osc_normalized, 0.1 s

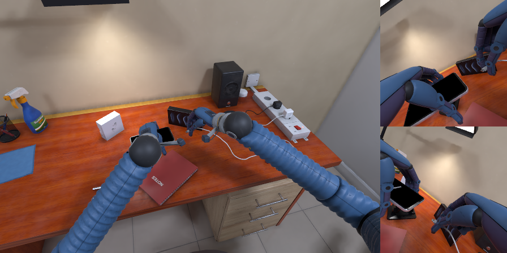R 657 -182 129, 36 36 -86, 87 20 45, 2, tips 17 27 144, 16 49 143, 7 38 68, -9 36 57. L 639 -56 112, 38 -25 -89, -93 -15 -35, 72, tips 14 5 144, 23 -88 142, 6 -77 142, -10 -79 137. Camera 93 -25 668, 72 -20 -66, -26 -97 1

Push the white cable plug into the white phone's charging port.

[0.005, 0.004, 0.006, 0.000, -0.005, -0.002, 1.00, 0.000, 0.000, 0.000, 0.000, 0.000, 0.000, 0.000, 0.000, 0.000, 0.000, 0.000, 0.000, 0.001, -0.006, -0.001, 0.000, 0.000, 0.000, 0.03, 0.000, 0.000, 0.000, 0.000, 0.000, 0.000, 0.000, 0.000, 0.000, 0.000, 0.000, 0.000]
